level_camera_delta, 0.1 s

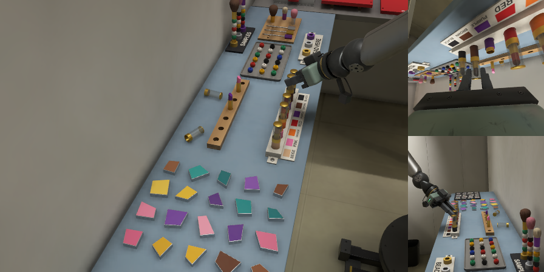R 225 601 947, -51 63 58, -75 -1 -66, 20. Base. Camera 689, -2 64 77, 100 3 0

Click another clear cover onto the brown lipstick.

R501504499499500499480
